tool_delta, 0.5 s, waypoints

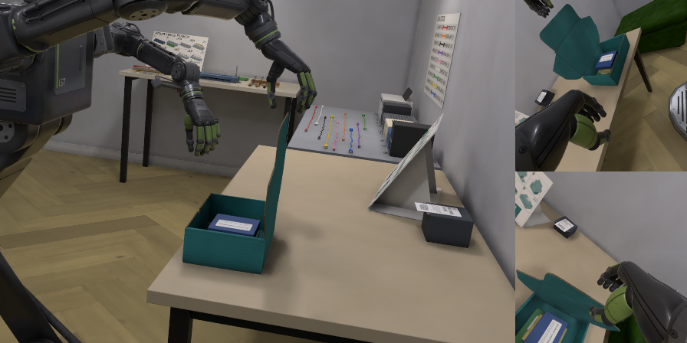R 85 188 1288, -1 100 -1, 99 1 -13, 44, tips 15 17 124, 21 76 125, 4 77 125, -12 77 122, -28 79 109. L -132 387 1617, 0 100 1, -61 -1 79, 24, tips 15 -27 124, 21 -67 126, 3 -67 126, -13 -67 122, -28 -70 109. Base. Camera 1293, 3 26 97, 99 -11 0

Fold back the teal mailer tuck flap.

R498499552498500500501t500500500i500500500m500500500r500500500l500500500 L501499500500500499501t500500500i500500500m500500500r500501499l500500500 B500499500
